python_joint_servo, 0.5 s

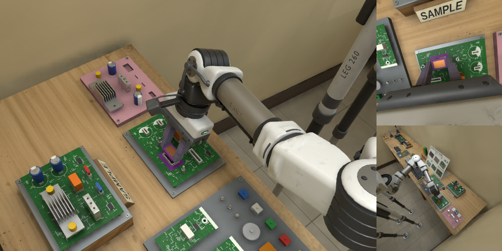R joints -20 100 99 126 106 82 -106, 600 -262 53, 32 -1 -95, -4 -100 0, 35. Torso joints 599. Base. Camera 902 83 758, -42 -42 -80, -77 64 7
arm.servo_j([-0.348, 1.747, 1.730, 2.204, 1.845, 1.424, -1.856])
arm.gripper.move(0.035)
torso.move(0.599)
base.move(0.000, 0.000, 0.000)

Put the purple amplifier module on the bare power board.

arm.servo_j([-0.343, 1.737, 1.748, 2.202, 1.864, 1.417, -1.862])
arm.gripper.move(0.023)
